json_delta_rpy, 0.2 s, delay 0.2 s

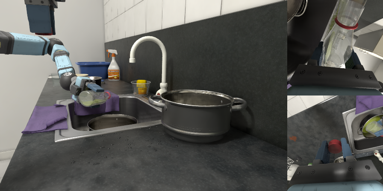R 604 183 448, 0 0 -100, -59 81 0, 32. L 549 433 235, 93 -26 -26, 29 9 95, 53. Camera 953 -129 395, -35 91 -22, 93 36 0

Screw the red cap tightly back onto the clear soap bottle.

{"right": {"grip": 0.25}, "left": {"grip": 0.51}}
